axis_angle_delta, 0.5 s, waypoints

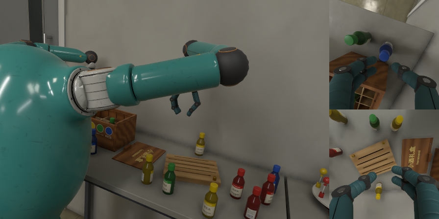R 394 -344 272, 0 0 -100, -1 100 0, 28, tips 0 -23 145, 12 22 146, -12 22 147. L 529 253 155, -11 -5 -99, 96 26 -12, 28, tips 0 23 145, 12 -22 147, -12 -22 147. Base. Camera -456 -618 541, 88 37 -29, 42 -90 12

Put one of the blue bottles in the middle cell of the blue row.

right position: -0.1 0.0 0.1; rotation: 0.16 -0.99 0.02 0.1; gripper: 2.8; thumb: 0.0 0.0 0.0; index: 0.0 0.0 0.0; middle: 0.0 0.0 0.0
left position: -0.2 0.6 -2.2; rotation: 0.11 -0.66 -0.75 0.7; gripper: 2.7; thumb: 0.0 -0.1 0.0; index: 0.0 0.0 0.0; middle: 0.0 0.0 0.0
